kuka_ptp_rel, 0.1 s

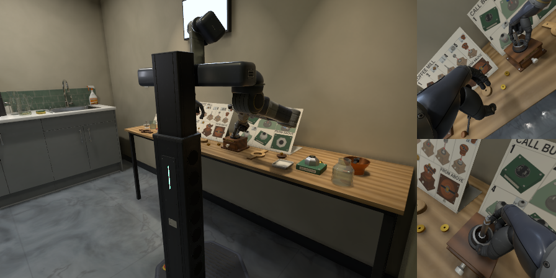R joints 13 70 -86 82 44 -55 77, 549 103 104, -6 41 -91, 99 11 -1, 31, tips 15 14 124, 15 75 125, 6 45 63, -11 43 56, -22 42 51. L joints 59 44 -29 118 52 -114 -6, 413 318 214, 0 0 -100, -96 26 0, 41, tips 14 -18 124, 24 -75 125, 6 -75 125, -10 -40 66, -22 -39 59. Torso joints 539. Base. Camera -741 -614 473, 78 57 -27, 59 -81 -3

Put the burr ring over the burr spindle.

R: PTP_REL {A1 0.21, A2 0.24, A3 0.28, A4 0.24, A5 0.35, A6 -0.30, A7 -0.28}
R: GRIP(15.5)
L: PTP_REL {A1 0.00, A2 0.00, A3 0.01, A4 0.07, A5 0.02, A6 -0.04, A7 0.04}
L: GRIP(41.8)
